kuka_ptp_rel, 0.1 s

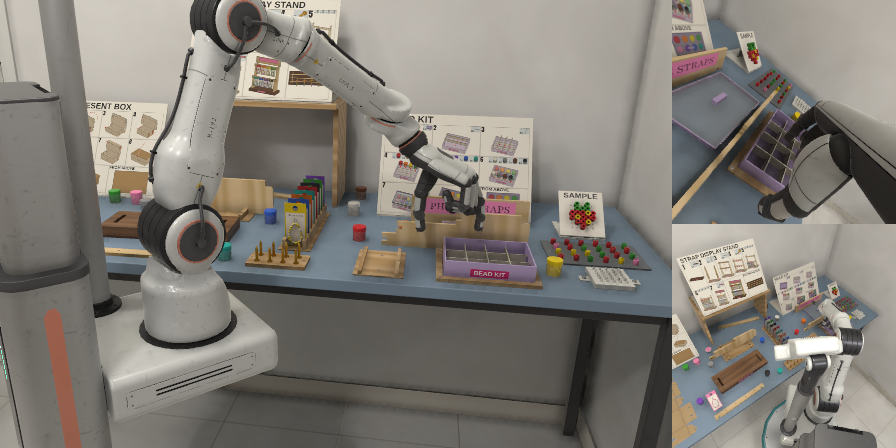R joints -5 11 110 -60 45 67, 665 -37 97, 4 -4 -100, 76 -64 6, 72, tips 22 3 177, 22 131 178, 9 62 105, -14 57 93, -31 56 84. Torso joints 401. Base. Camera -269 -928 543, 54 77 -34, 82 -57 1

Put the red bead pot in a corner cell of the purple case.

PTP_REL {A1 -0.62, A2 -0.98, A3 1.01, A4 0.57, A5 -0.86, A6 -0.59}
GRIP(56.3)
SET_thumb({thumb_x 0.0, thumb_y 4.1, thumb_z 0.0})
SET_index({index_x 0.0, index_y -4.9, index_z 0.0})
